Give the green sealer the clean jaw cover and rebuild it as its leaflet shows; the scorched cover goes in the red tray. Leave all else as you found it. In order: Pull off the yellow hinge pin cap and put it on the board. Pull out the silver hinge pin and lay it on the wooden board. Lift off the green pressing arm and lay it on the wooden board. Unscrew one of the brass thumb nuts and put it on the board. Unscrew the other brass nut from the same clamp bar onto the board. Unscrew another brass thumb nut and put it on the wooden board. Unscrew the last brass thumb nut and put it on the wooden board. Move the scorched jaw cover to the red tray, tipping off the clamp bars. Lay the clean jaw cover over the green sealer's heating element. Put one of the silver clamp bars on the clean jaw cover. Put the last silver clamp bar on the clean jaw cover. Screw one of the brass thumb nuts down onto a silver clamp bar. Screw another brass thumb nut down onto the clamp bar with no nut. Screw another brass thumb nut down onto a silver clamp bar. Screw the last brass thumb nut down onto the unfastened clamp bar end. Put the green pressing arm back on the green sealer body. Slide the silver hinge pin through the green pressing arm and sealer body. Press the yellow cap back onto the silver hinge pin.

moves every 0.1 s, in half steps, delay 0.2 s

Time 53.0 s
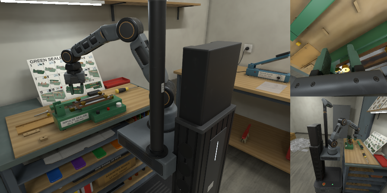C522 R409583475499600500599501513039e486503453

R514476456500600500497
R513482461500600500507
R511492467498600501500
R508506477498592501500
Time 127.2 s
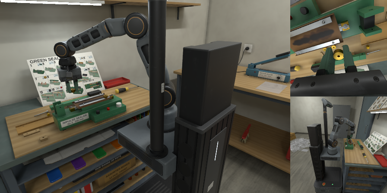C522 R410574457500600500410501456022e490501447

R464596525501608502500
R475604516501602502500
R488594508500584500500
R497574503500560500500
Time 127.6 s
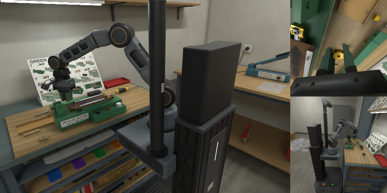C522 R398591465501600500407501538022e475510451

R500548500501534502500
R500528500501512502515
R500514500500502500509
hold
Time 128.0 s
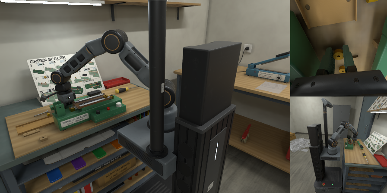C522 R396608466500600500435500576022e468515453

hold
hold
hold
hold
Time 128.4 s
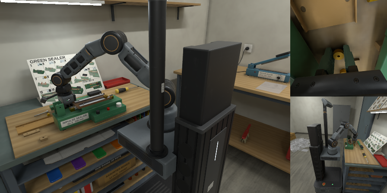C522 R396609466500600500436500577029e467516453

hold
R500486500
R500470500500506500500
R502452499500536500500
R506442500500568500500
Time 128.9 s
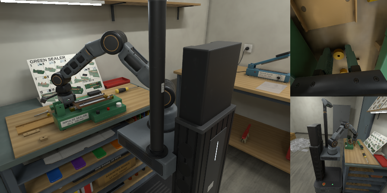C522 R396608466500600500436500577031e468516453

R513436500500588500500
R517436501499598498500
R525438499499602498500
R531444499499602498504
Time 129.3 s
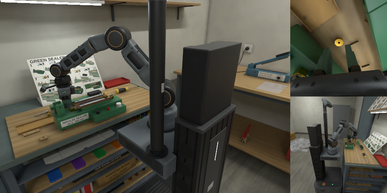C522 R397596466500600500476500597031e473511452

R540450501500602500500
R544456501500604500500
R554462501498604499500
R561466501498602499500
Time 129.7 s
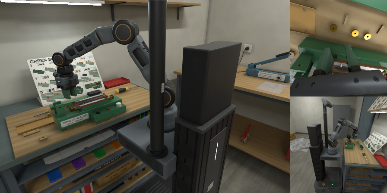C522 R404584466500600500552500585031e482505451

R567472501500602500500
R573476501499602498500
R577480500499602498500
R578482502499604498500
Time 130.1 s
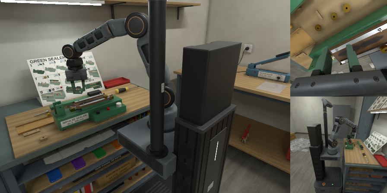C522 R417576466499600500597501522035e496499449

R578482502499604498500
R575486501499602498504
R565500500499602498500
R552514499499602498500
